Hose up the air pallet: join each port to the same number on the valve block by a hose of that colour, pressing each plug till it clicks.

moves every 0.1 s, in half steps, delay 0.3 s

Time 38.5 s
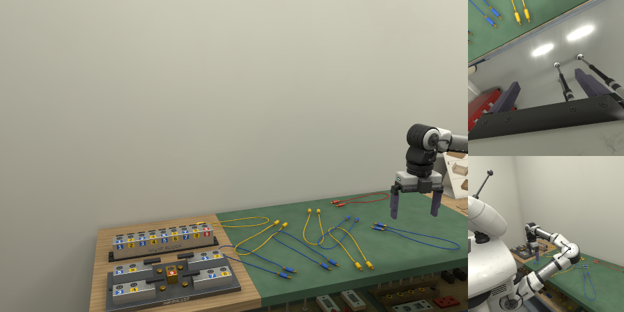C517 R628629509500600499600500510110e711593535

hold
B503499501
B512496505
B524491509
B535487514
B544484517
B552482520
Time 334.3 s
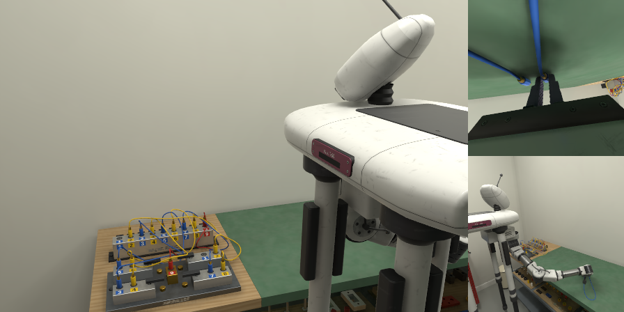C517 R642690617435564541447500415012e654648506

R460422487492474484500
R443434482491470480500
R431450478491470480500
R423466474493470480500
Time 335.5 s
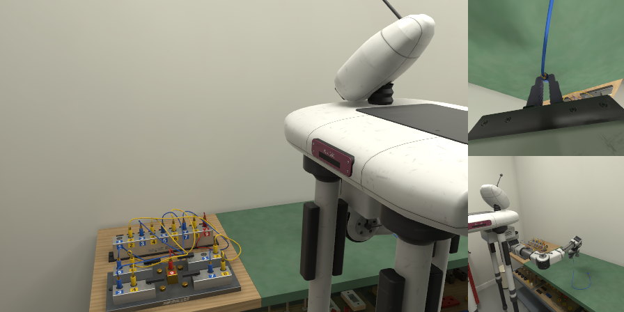C517 R607664604453588502497500400012e657623517

R413498472503472480500
R413500472505470480500e471468549
R415500472505470480500
R415500470507472480500
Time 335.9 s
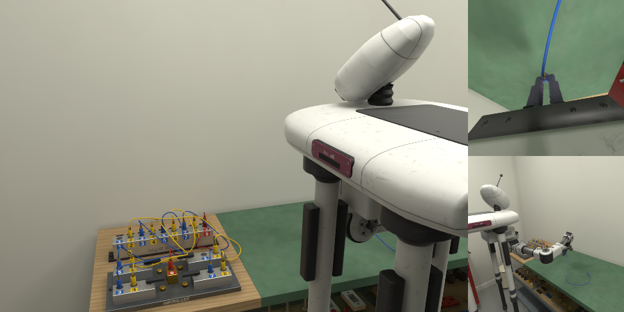C517 R588664598470595494519500402012e654617525

R413500470510472482500
R413498470510470482500e448470557
R413498470510470482500e442464558
R415500470512472484500
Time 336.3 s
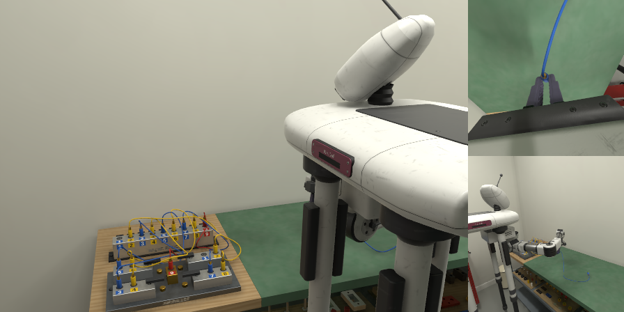C517 R569664591486599494540500408012e646611537

R415500470514472484500
R413500470514470484500
R413500470516470484500e411474552
R413500470516470486500e407472547
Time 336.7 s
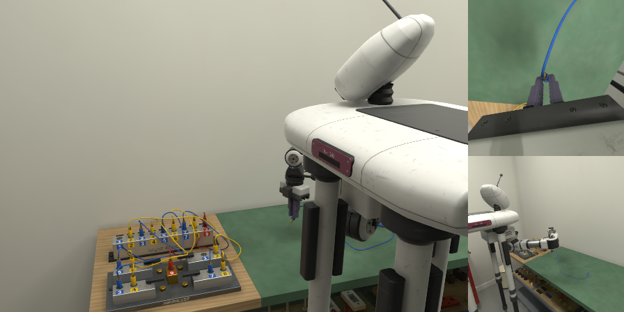C517 R548664584502600502562500421012e629603552

R415498470516470488500e405476541
R415498470518472488500e403476535
R413500470518472490500e399480529
R413500468518470490500e399482523
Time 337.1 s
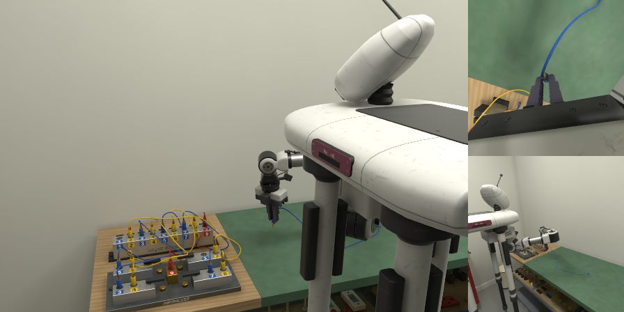C517 R532664578512598514576500435012e615599561

R415498470520470491500
R415498470520472491500
R415500470520472493500e396488503
R415500468522470493500e400486497
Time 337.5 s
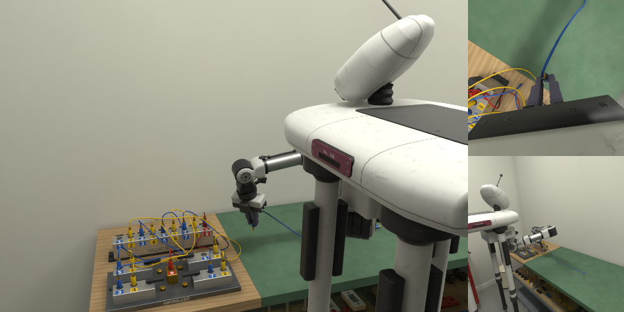C517 R513664572516594529589500454012e592595567

R415500466522470495500e402490491
R415500466520470497500e408496486
R419502464520470497500e413494482
R429504460518474498500
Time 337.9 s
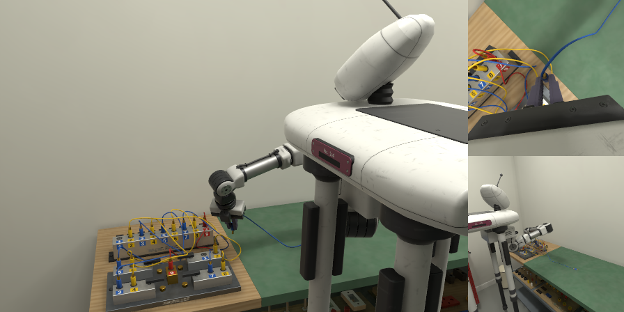C517 R495664565513587547597500474012e570592568

R441508458516480500500
R459520465510488502500
R477532477504494502500
R490532488e482514496
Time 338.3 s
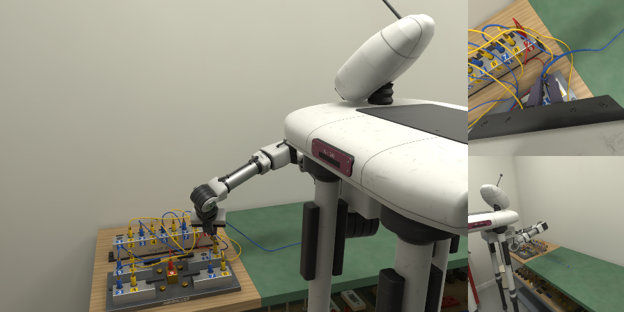C517 R478664557503579561600500495012e550591564

R498522496500498500500
R500510500
hold
hold
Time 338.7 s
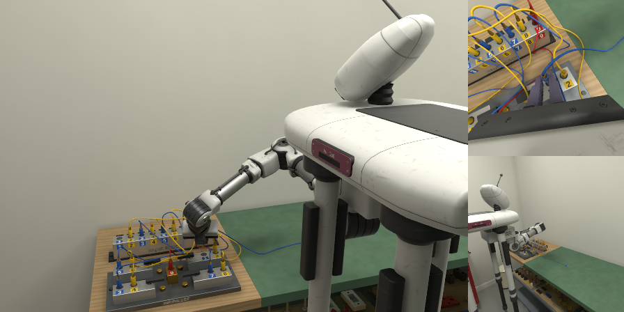C517 R471671552499576565600500501012e542595562

hold
R500502500
R500504500
R502508500
R502508500
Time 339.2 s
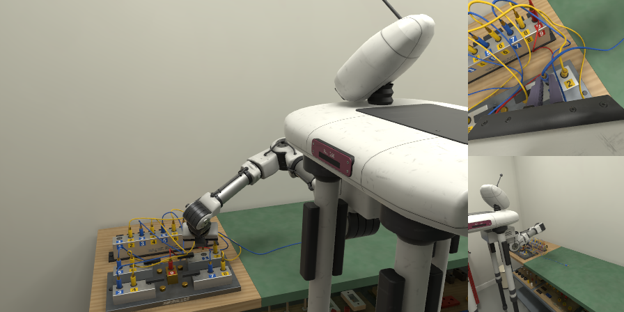C517 R472671552499576565600500502012e542595562

R502508500
R500508500502502498500
R500510500
R500510500500500500500
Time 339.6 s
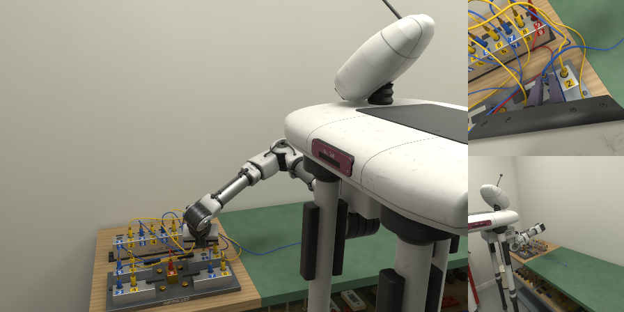C517 R472673552499576565600500502012e542596562

R502508500
R502508500
R500510500
R498510500
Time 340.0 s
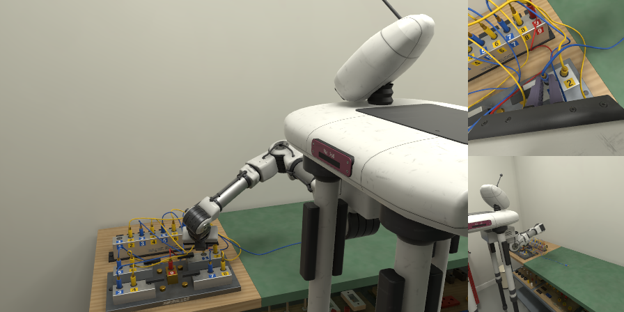C517 R472675552500575566600500501012e540598562

R500510500
R500512500
R500514500
R500516502
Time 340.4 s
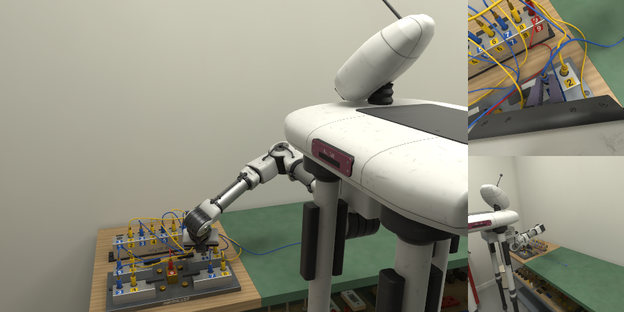C517 R472677552500575566600500501012e540599562

R500516502e496502498
R500518502
R500520502
R500524502
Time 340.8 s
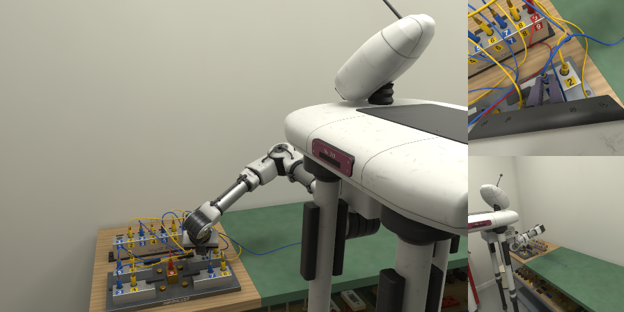C517 R472678552500575566600500501012e540600562

R500528502
R500524502
R500526500
hold
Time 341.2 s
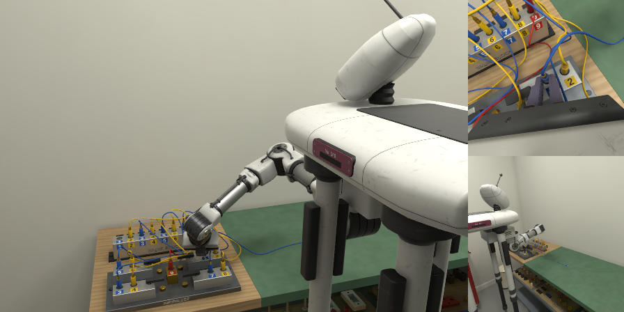C517 R472680552499575567600500501012e539600562

R500524500
R500518500
R500514500
R500508500
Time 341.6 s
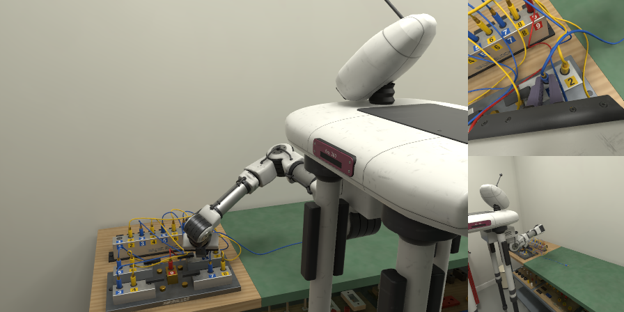C517 R472680552499573568600500501012e538601562

R500504500
R500500500
R500498500
hold
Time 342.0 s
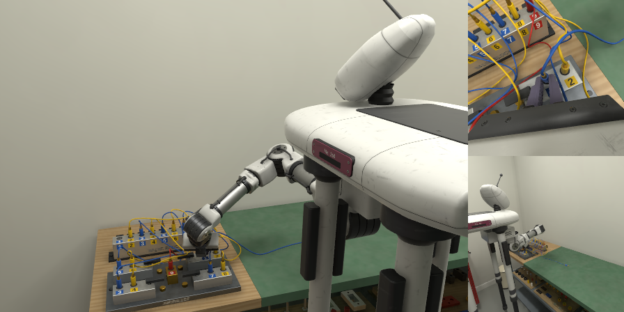C517 R472680552499575566600500501012e539601562

hold
R500498500500500500513
hold
hold
hold
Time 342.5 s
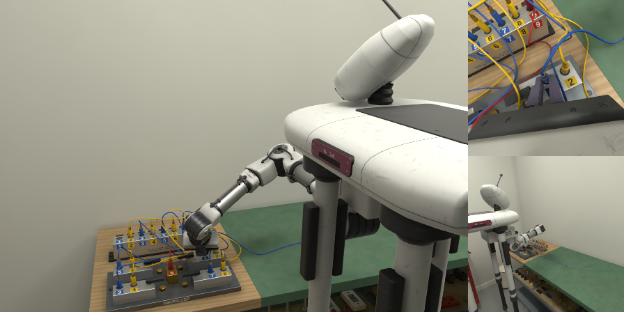C517 R472680552499576566600500501012e540601563

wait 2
R500496494
R502484484
R501472474498498500500e496480494
R501462466496496500500e498474494
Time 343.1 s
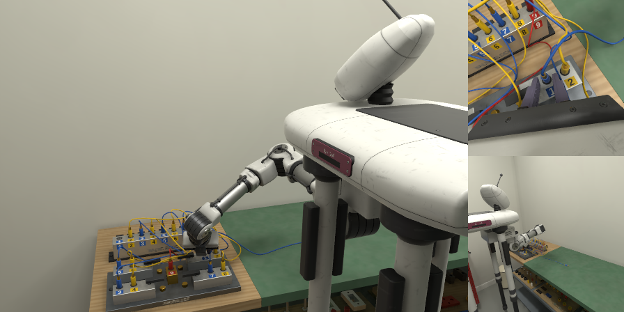C517 R472679552500576566600500501025e540600562

R503460470494492500500e508476498
R514470482492490500500
R530482497488486498500
R548488515484480496500
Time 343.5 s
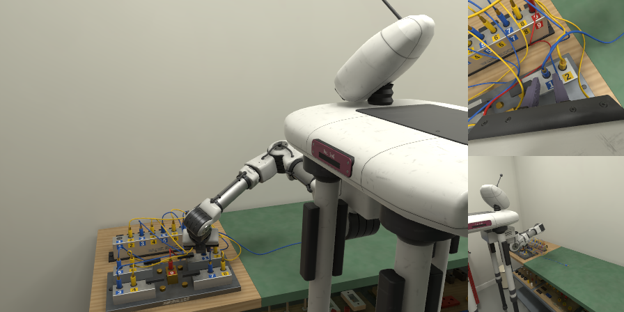C517 R472673546498577564600500504025e540596562

R565494526480474497500e619482527
R571498530478472495500e631484520
R571498530478472495500e636494512
R571498532478472493500e636498502
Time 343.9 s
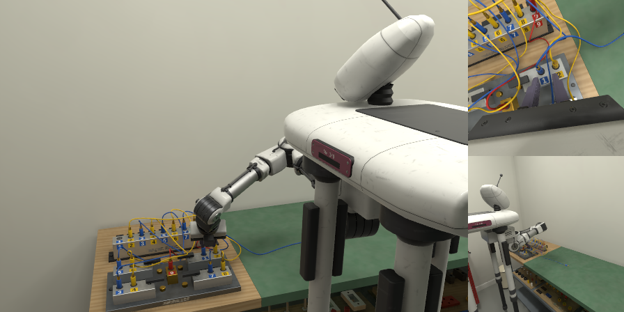C517 R480669547491583555599499517025e558592567

R571500534480472491500e628498493
R569500534480472491500e614498483
R571502532480470489500e605502477
R571502534480470489500e593504473
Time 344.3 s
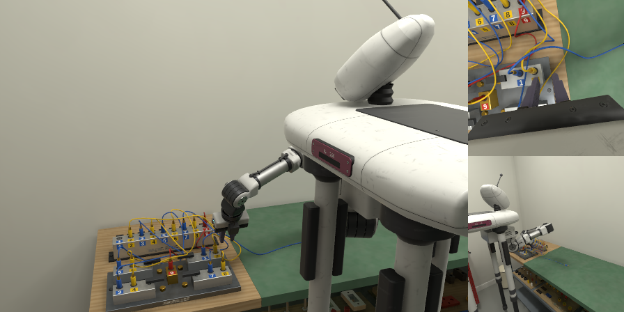C517 R494668552485590540594500535025e580591568

R571502534480472487500
R571500532482472484500
R569500532484470484500
R569502532484470482500
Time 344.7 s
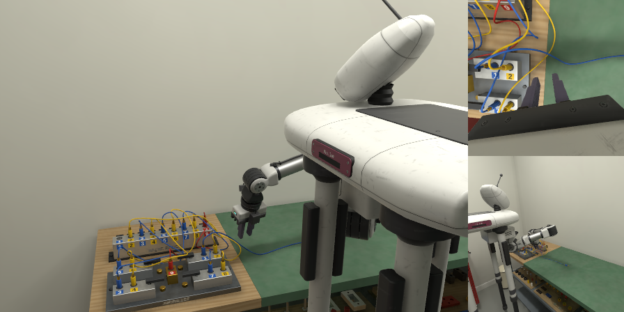C517 R509668559486596522584500555025e604591563

R571504532484472482500e530500483
R571504532485472480500e526496485
R571504532487472480500e520496487
R569506532487470480500e512496492
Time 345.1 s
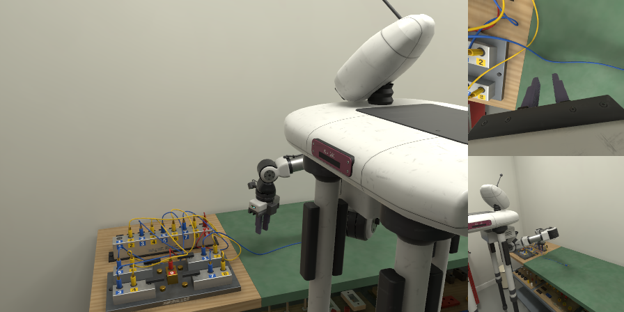C517 R524668566494600507569500572025e617593558

R569508532487470478500e506496496
R571508532489472478500e504496496
R571510532491472478500e504494496
R569510532493472478500e500492498
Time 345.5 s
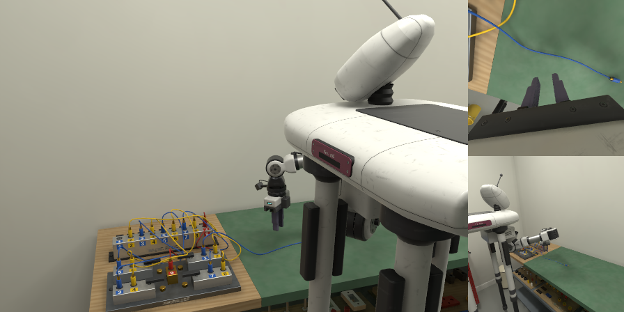C517 R540669573507600496552500585025e621592555

R569512530493472476500e496492500
R569512530495470476500e498492498
R569514532495470476500e500492498
R569514532497472476500e496492500
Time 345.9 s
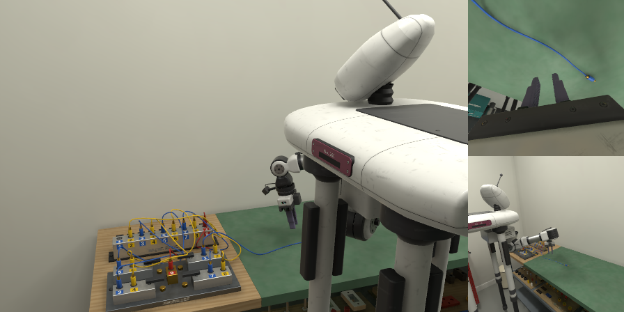C517 R555671581524597492532500595025e622591554

R567514532499472476500e498490498
R569514532499472476500e502490496
R569512530501472476500e502492496
R569512530501470476500e504490494
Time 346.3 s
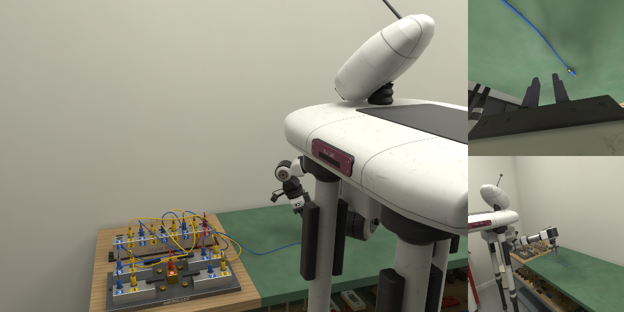C517 R570674587542591496511500599025e622590554

R567514530503470478500e504492494
R567514532505472478500e510496492
R569514532505472478500e524514489
R569514530507470478500e526518487
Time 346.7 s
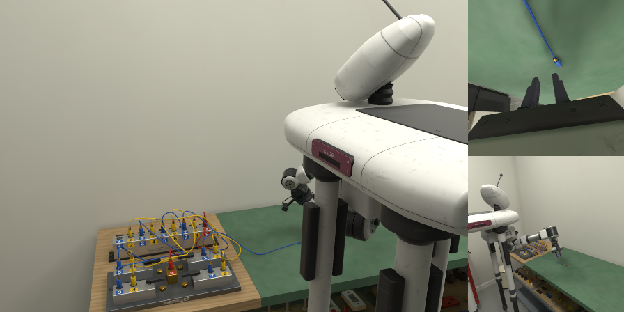C517 R585677594557582507489500599025e623588553

R565514528507474480500e524506485
R559512526506480484500e528514483
R549510523504486490500e532526483
R532508515e522518487
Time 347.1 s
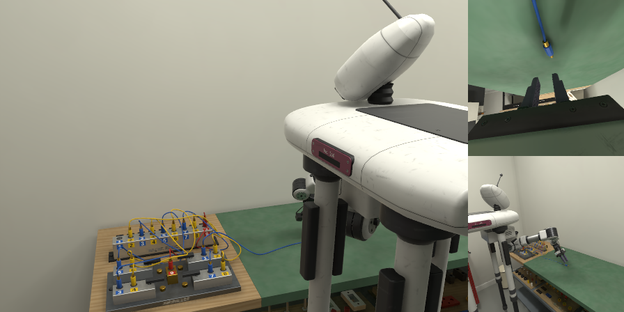C517 R600681601566571523467500594025e627589551

R518502508502498498500e510506494
R508500504
hold
hold
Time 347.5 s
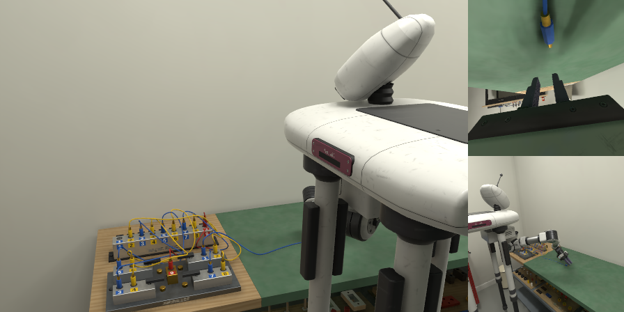C517 R610683606569565533457500590025e632593547

hold
B500501500
B500507500
B500516500
B499525500
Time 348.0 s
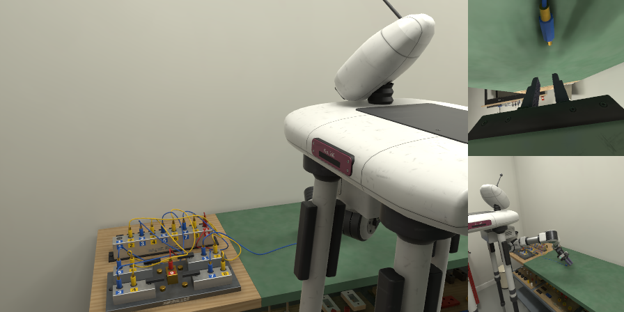C517 R611683607569564533457500590025e633593547

B499532500
B499535500
B500536500
B500534501
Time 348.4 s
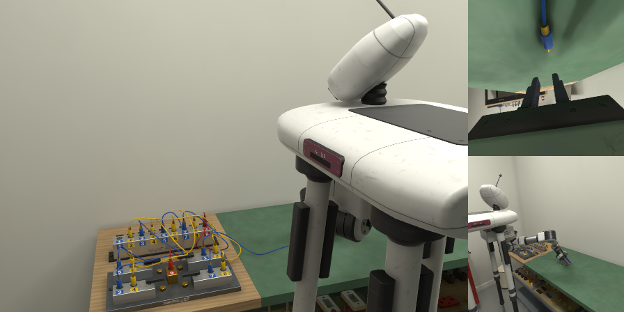C517 R606683605569564533457500590025e627593545

B499530501
B499524500
B500516499
R502502500 B500507500
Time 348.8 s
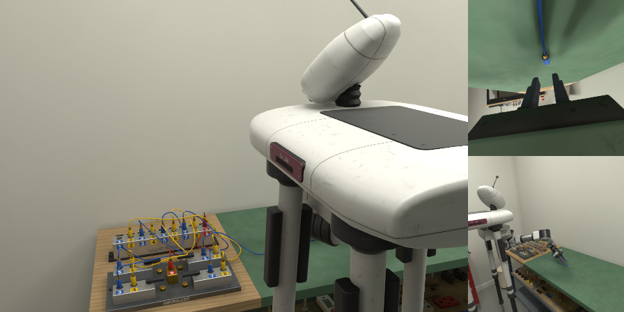C517 R590683601569564533457500590025e612593541

hold
hold
hold
hold
